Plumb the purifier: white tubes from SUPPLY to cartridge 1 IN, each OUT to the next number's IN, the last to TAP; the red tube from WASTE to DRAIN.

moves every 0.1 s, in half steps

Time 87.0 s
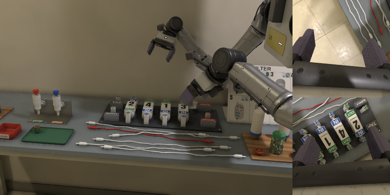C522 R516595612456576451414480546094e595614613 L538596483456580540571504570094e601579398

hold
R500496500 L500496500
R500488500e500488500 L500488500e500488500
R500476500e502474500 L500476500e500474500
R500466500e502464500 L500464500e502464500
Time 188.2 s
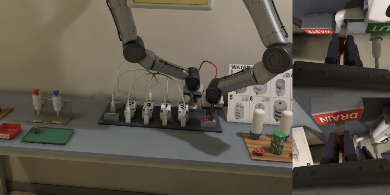C522 R579657585502586551400500504013e619568511 L569656623523586546411499545013e487580586

hold
hold
R499518492496500500500 L495518492496502502500
R500510496500500500500 L495512494500502500500
R500504498502500500500 L498506496500500498500
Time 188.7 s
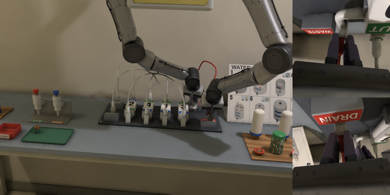C522 R579657585502585552400500504013e619568510 L569656623524585547411500546013e486580586

R500500498502500500500 L498500498500500500500
R500498498502500500500 L498498498500500500500
R500496500
L498496498
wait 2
R500500500500500500500 L500500500500500500500
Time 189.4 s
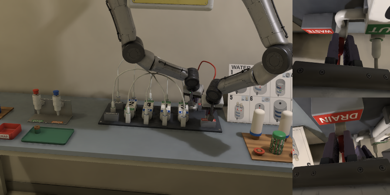C522 R579657585502585553400500504013e618568510 L569656623525585547411500546013e486580586

hold
hold
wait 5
R500500500500500500515 L500500500500500500515
hold
hold
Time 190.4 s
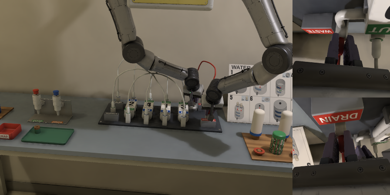C522 R579657585502585552400500504017e618568510 L569656623525585547411500546013e486580586

hold
hold
hold
R500496496 L498496498
R499482488502500500500 L493482489
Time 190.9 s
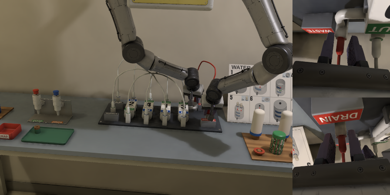C522 R579656585502585553400500504028e619567510 L569656623525585547411500546028e486580586

R500464478 L488464477
R498444462 L482442464
R500432456 L481426452502496500500
R502434454500502500500 L482424437504490500500e461512466
R504442457 L485428427504486500500e474510456
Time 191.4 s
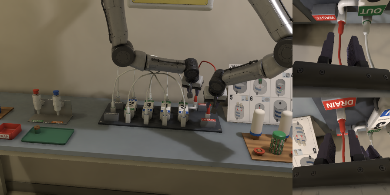C522 R579641575502585553400499504028e624558499 L565640612523584549410500543028e474584580

R509450463502504500500 L487434423506482499500e485508445
R511458465 L486436421506484497500
R507466465500502500500e514466477 L484436421504490498500
R501474470e510472481 L481434423500494500500
R496480476500502500500e498482482 L485432425498494502500
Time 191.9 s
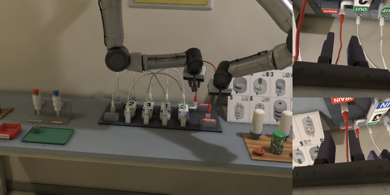C522 R581630566503585553400499506028e628548491 L560621591519582554405500533028e470585566

R488486479e490488483 L491434425496494502500
R488488481500502500500e489490485 L495438430494494503500
R491486485e491490487 L494448442496494502500
R495488488500502500500e495492488 L496464462498494502500
R497492492e497494494 L498480478
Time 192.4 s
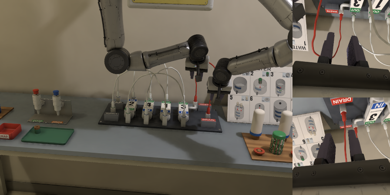C522 R579627561504585553400499508028e626544487 L559606574514584552404500527028e472585554

L499492492
L500498498
hold
hold
hold
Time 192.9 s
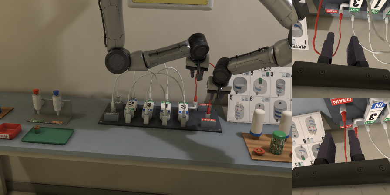C522 R578626561504585553400499508028e626544487 L559605573514584552404499527028e473584553

hold
hold
hold
hold
